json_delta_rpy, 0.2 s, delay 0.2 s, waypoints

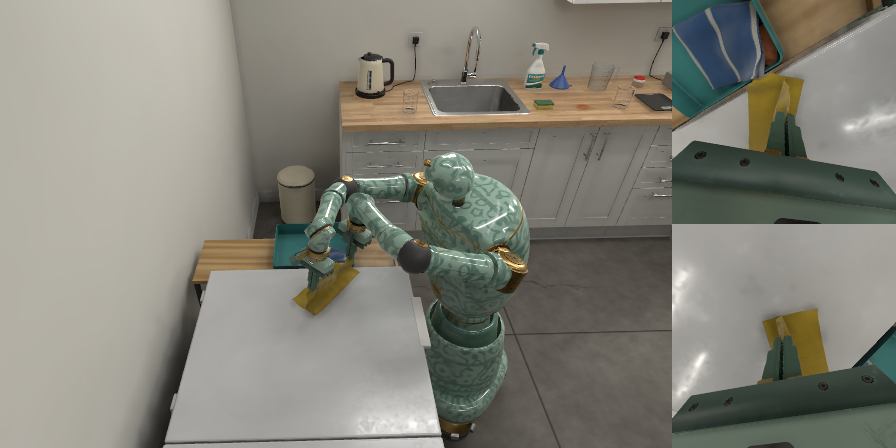R 636 -23 156, 17 2 -98, 46 -88 6, 2. L 468 -108 160, 15 -5 -99, -45 89 -11, 2. Base. Camera 953 1004 1238, -29 -73 -61, -93 37 -1

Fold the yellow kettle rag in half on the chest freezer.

{"right": {"position": {"x": -25.7, "y": 46.7, "z": 12.8}, "rotation": {"roll": -5.9, "pitch": -3.6, "yaw": -1.0}, "grip": 0.00}, "left": {"position": {"x": -23.8, "y": 43.0, "z": 8.3}, "rotation": {"roll": -3.9, "pitch": -2.1, "yaw": -0.5}, "grip": 0.03}, "base": {"forward": 0.1, "left": 0.2, "turn_left": 0.0}}
